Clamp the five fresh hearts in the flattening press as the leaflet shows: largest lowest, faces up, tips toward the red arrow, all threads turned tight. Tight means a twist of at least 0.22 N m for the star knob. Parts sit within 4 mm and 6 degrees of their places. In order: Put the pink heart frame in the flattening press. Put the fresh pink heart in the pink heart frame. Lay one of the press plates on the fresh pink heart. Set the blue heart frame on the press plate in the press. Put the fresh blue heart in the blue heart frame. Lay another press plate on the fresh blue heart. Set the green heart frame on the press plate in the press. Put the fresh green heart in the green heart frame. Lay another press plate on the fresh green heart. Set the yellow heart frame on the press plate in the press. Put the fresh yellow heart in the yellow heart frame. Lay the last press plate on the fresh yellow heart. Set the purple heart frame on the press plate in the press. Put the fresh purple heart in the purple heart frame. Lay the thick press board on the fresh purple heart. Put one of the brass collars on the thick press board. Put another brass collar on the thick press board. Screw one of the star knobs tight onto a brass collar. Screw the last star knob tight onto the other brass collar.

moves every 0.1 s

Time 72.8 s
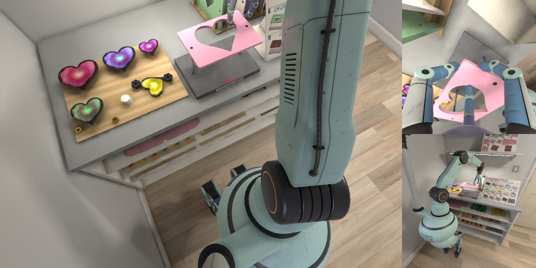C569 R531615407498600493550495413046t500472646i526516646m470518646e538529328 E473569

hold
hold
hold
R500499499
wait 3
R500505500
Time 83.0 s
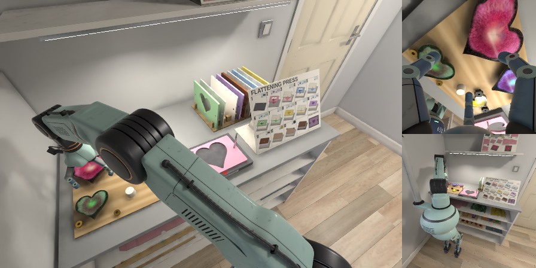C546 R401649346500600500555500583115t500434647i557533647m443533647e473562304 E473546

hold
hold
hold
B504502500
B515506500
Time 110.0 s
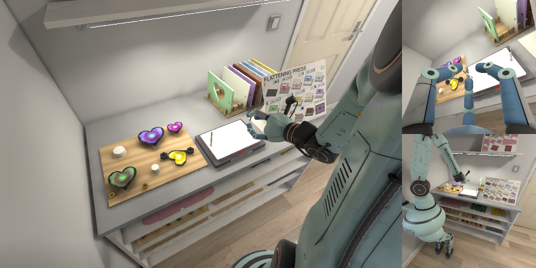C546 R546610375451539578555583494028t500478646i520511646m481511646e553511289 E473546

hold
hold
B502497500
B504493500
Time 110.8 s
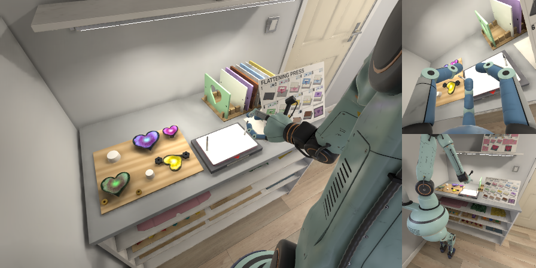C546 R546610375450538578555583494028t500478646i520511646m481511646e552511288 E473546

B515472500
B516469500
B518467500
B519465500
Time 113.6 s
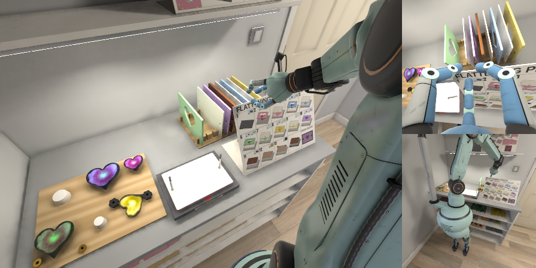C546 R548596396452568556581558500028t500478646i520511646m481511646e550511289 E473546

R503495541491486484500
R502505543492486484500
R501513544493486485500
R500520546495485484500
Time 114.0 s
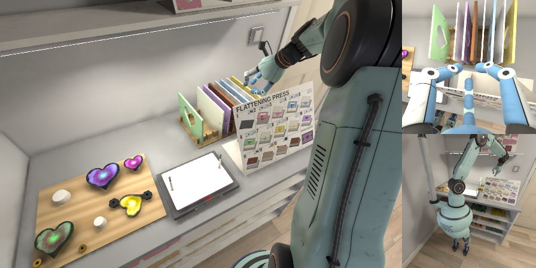C546 R549600414460584536592538514028t500478646i520511646m481511646e553521308 E473546

R500525548498484483500
R499528549501484483500
R498531549502483483500
R498530545503484484500
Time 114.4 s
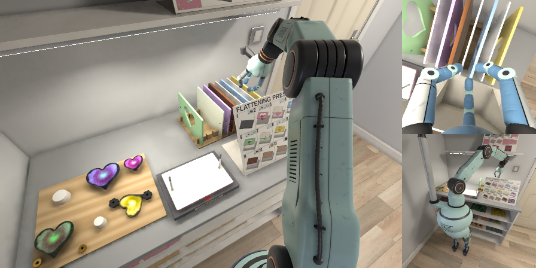C546 R550611433473592527592517534028t500478646i520511646m481511646e553540331 E473546

R498527539503486486500
R499519528503490489500
R499512518502494493500
R499505509
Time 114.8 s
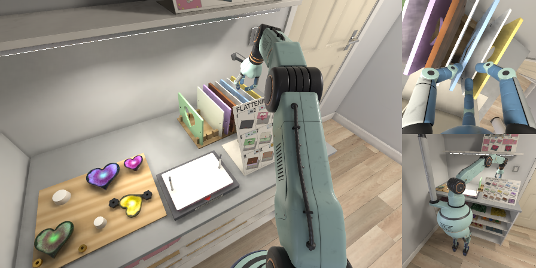C546 R549621446485595526587500549028t500478646i520511646m481511646e551559342 E473546

hold
hold
hold
R498508502501499500500
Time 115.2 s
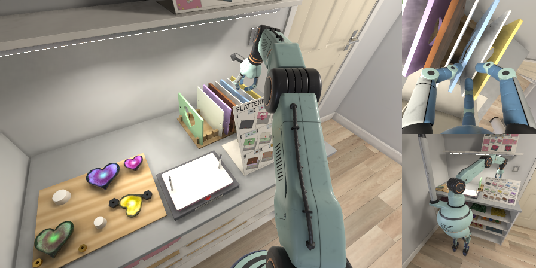C546 R549621446485595527587500549028t500478646i520511646m481511646e551560343 E473546

R495515504
R494519505500499500500
R496520505
R497520504
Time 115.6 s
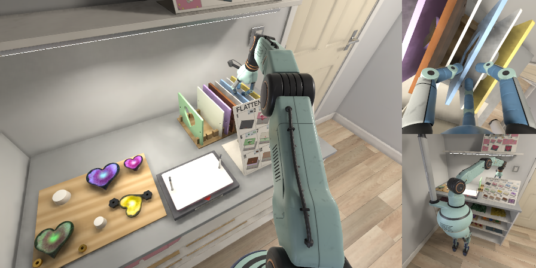C546 R547629448484595527586500551028t500478646i520511646m481511646e550564345 E473546

R497517504
R498510503
hold
hold
hold
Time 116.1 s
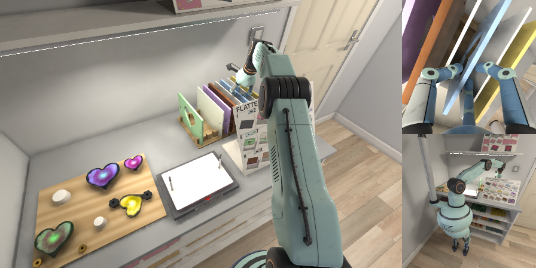C546 R547633449484595527586500551028t500478646i520511646m481511646e549566346 E473546

hold
Rt500504500i496498500m504498500
hold
Rt500504500m504498500
Rt500505500i496498500m504498500
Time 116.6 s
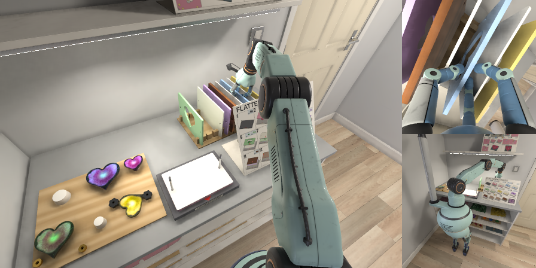C546 R547633449484595527586500551020t500482646i516509646m484509647e549566346 E473546

Rm504498500
Rt500505500i496498500m504498500
Rt500505500i496498500m504497500
Rt500499500i496498500m504497500
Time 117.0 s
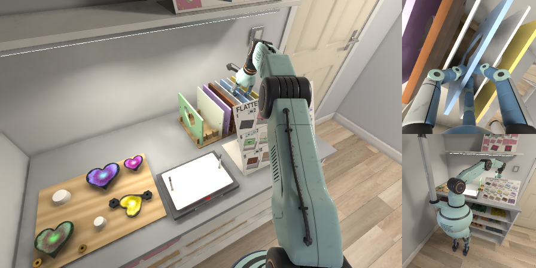C546 R547633449484595527586500551013t500486647i513508647m488508647e549566346 E473546

Rt500499500i496497500m500499500
Ri495497499
R500500500i495497499
Ri495497500
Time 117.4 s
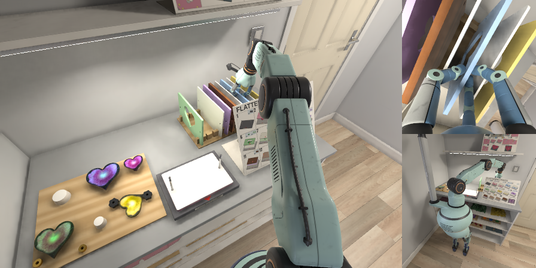C546 R547633449484595527586500551011t500484647i509506647m488507647e549566346 E473546

hold
Ri495496499
Rt500507497i493495495m508496496
Rt500518491i481488485m521489487
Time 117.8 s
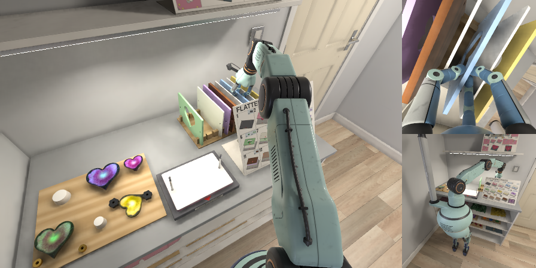C546 R547633449484595527586500551009t500484647i507505648m488507647e549566346 E473546

Rt500527484i472482473m530483476
Rt500528482i471481471m528483475
Ri472481473m528483475
hold
R501497499t500526483
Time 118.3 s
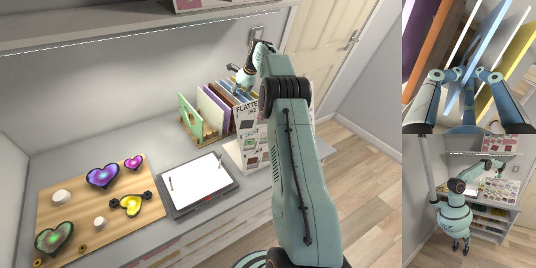C546 R547633449484595527586500551002t500487646i504505645m494505644e549566346 E473546

R501488498m527483476
R502478496
R503470495
R504465494500500501500
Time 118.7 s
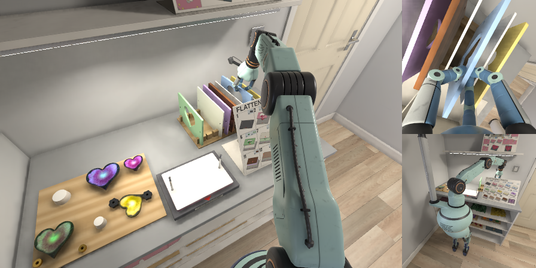C546 R547625448484595527586500551002t500487646i504505645m494505644e550562344 E473546

R507459492500500502500
R511452488501501504500
R515448485501502508500i472481473
R518446482502502512500
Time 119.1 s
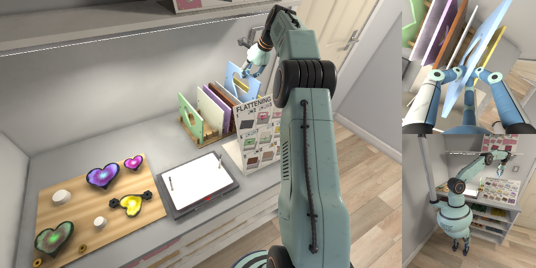C546 R553602442476593529587507549002t500487646i504505645m494505644e554553339 E473546

R515450478502503515500
R509455474501504517500
R497468471501506518500
R487481469501507518500
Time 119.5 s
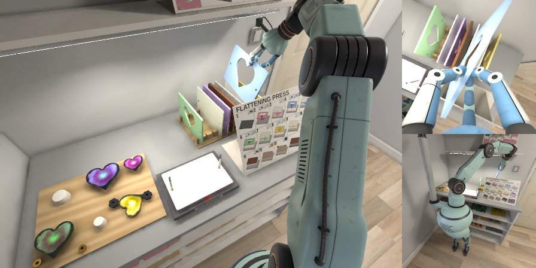C546 R553585431456583534586528542002t500487646i504505645m494504644e559538328 E473546

R480490467500507518500
R475496467500508517500
R472500467499508517500
R468503464499508518500
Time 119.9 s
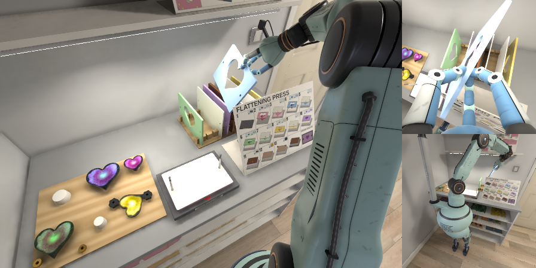C546 R541583416441570540580550532002t500487646i504505645m494504644e555523311 E473546

R465506463499509519500
R463509461499510520500
R462512459499509520500
R462515457498508521500
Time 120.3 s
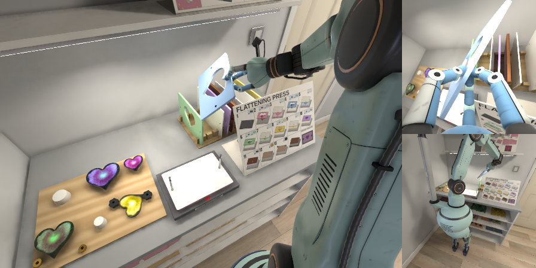C546 R524587399429551550566572520002t500487646i504505645m494504644e549514296 E473546

R465519455497507521500
R469523454497506521500
R477528453497503521500
R487533454496499519500
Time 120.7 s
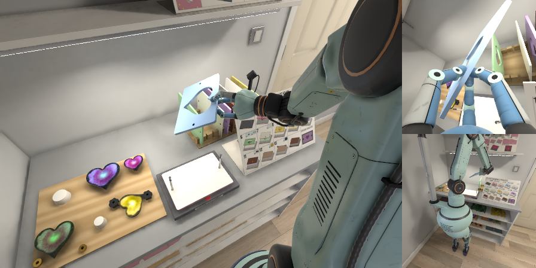C546 R512598378421530554542590512002t500487646i504505645m494504644e547512291 E473546

R499538457496495517500
R510541461496492515500
R520544465496489512500
R526544468497487510500
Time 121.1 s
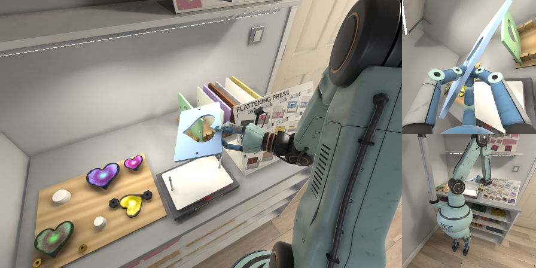C546 R516613363412518545524596510002t500487646i504505645m494504644e556521308 E473546

R528543470497486510500
R528541472497486509500
R523534477497489507500
R516525483498492505500
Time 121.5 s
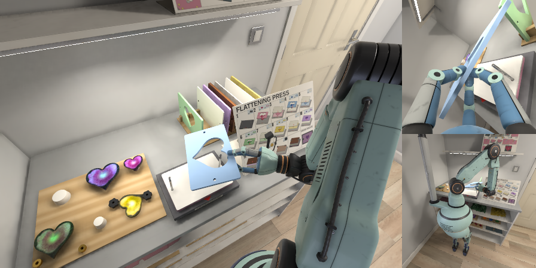C546 R527630350404507528510599509002t500487646i504505645m494504644e574539324 E473546

R509513490499495503500
R503504497
R500501500500499500500
hold
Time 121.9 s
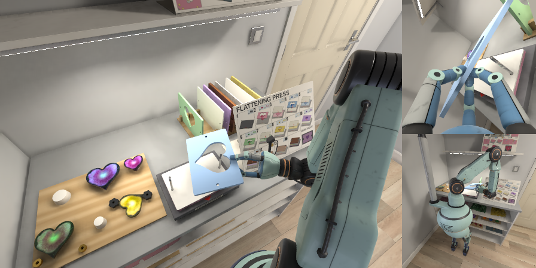C546 R529633348403506524508599509002t500487646i504505645m494504644e578544326 E473546

B499501500
B497505500
R500499499 B492512499
R499499498500500501500 B487519498
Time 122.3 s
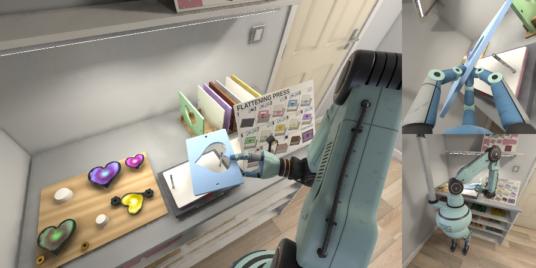C547 R529634348403506524508599509002t500487646i504505645m494504644e578544326 E473546

B482526497
B480529497
B479530497
B480528498
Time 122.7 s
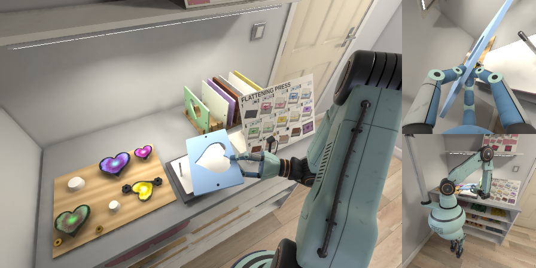C546 R529633348403506524508599509002t500487646i504505645m494504644e579544328 E473546

B483524498
B488518498
B494510499
hold
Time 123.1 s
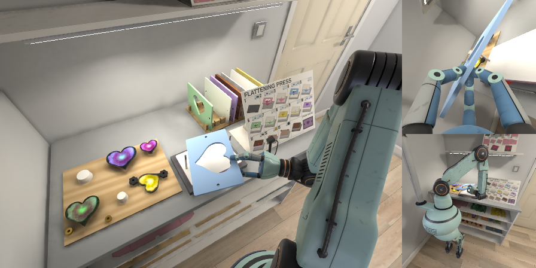C546 R529633348403506524508599509002t500487646i504505645m494504644e578544327 E473546

hold
hold
hold
hold
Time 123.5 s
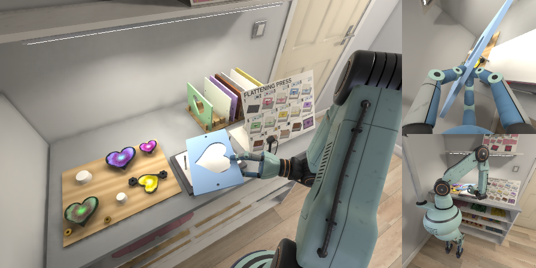C546 R529633348403506524508599509002t500487646i504505645m494504644e578544326 E473546

hold
hold
R498503500499503503500
R495508499498506504500
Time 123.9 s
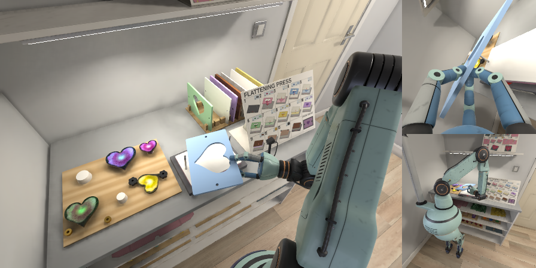C546 R529634348403504525507599508002t500487646i504505645m494504644e578545327 E473546

R495515499498506504500
R497521500499505503500
R499525500
R500528500
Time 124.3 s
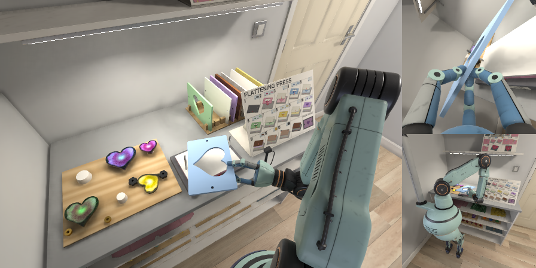C546 R527642348405501532503600506002t500487646i504505645m494504644e581555333 E473546

R500530500
R500528500
R500522500
R499516499
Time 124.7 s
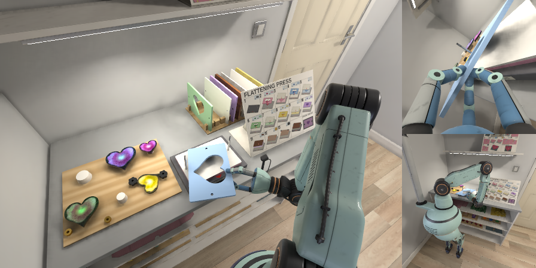C546 R527655348405501532503600506002t500487646i504505645m494504644e583567338 E473546

R500512499
R500510500
R500510500
R500509500
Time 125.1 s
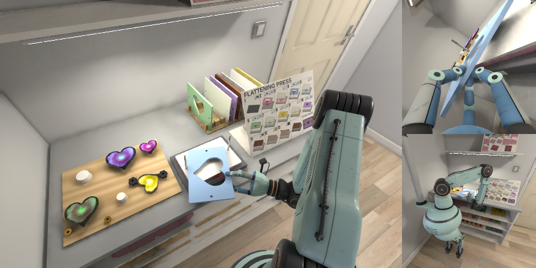C546 R527660348405501532503600506002t500487646i504505645m494504644e584572339 E473546

R500506500
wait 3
R500500500t500514493i484489489m515491490
Rt500501500i499500500m501500500
R500501500t500498500i502501500m498501500
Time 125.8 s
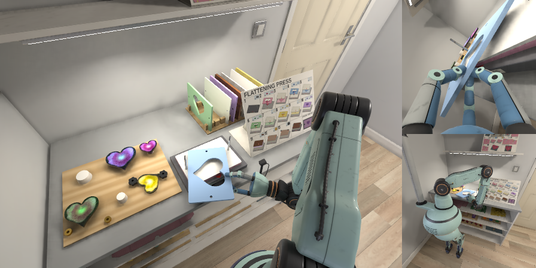C546 R527661348405501532503600506003t500486647i504505646m493505645e585574340 E473546

Rt500496500i503502500m497502500
Rt500492499i511505499m493503500
Rt500491499i512504500m492503501
Rt500497500i513504501m491504502
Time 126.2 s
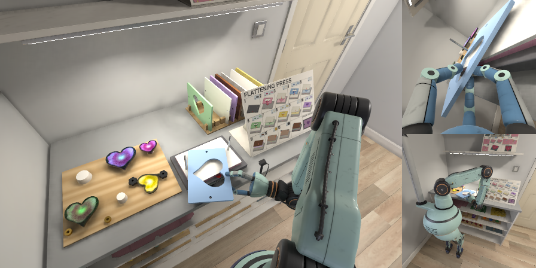C546 R527661348405501532503600506021t500477646i514511646m486509645e585575340 E473546

Ri511502501m492503502
Ri508501501m493502502
Rm495501501
R500502501i504499500m500499500
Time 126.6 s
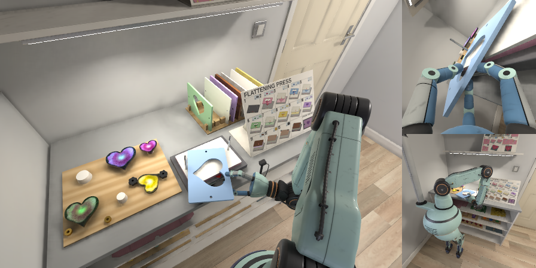C546 R527661348405501532503600506029t500479646i520512646m479512647e585574340 E473546

R501504501m502499499
R502506501500500499500i502500501
R503508502
R502508502499500500500
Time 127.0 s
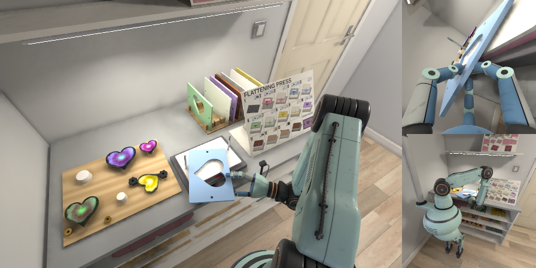C546 R528664348405502532504600506025t500479647i518507645m481511646e585576340 E473546

Rm501500500
Ri504505502
hold
Ri504506503
R504501502t500487500i516512502m489506500
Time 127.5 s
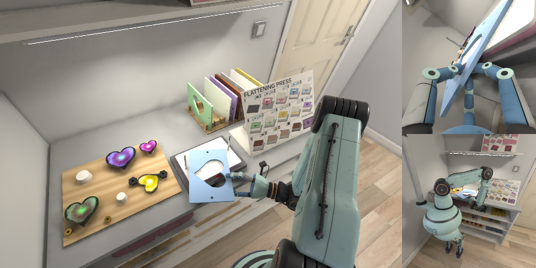C546 R528664348405502532504600505026t500479647i518510646m482511646e586577340 E473546

R512500503t500476500i530520500m479512500
R519498503t500466500i545527496m470517500
R523495502t500474500i547527494
R524489499501499499500i544523492
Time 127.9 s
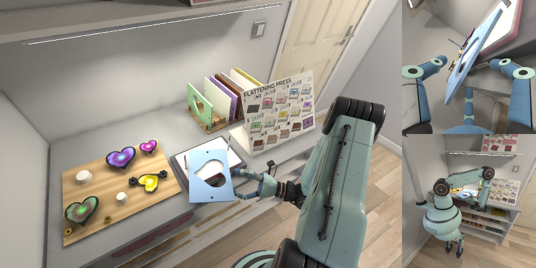C546 R537663348405502532504600505092t500445647i544532645m454526647e591576337 E473546

R522482495503498498500i536517491
R517472489506496495500i527511493
R512459483511493490500i515504496
R508450478515490487500i489490506
